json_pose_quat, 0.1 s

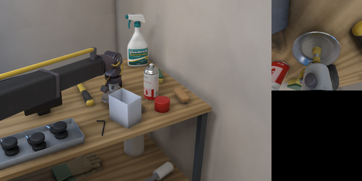R 548 -822 4, 0 0 -100, 56 83 0, 40. Camera -628 -309 794, 77 -40 -50, -47 -88 -1
{"arm": {"position": [0.548, -0.822, 0.004], "rotation": [0.001, -0.295, -0.956, 0.002], "gripper": 0.040}}

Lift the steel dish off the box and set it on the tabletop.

{"arm": {"position": [0.548, -0.822, 0.009], "rotation": [0.002, -0.294, -0.956, 0.002]}}
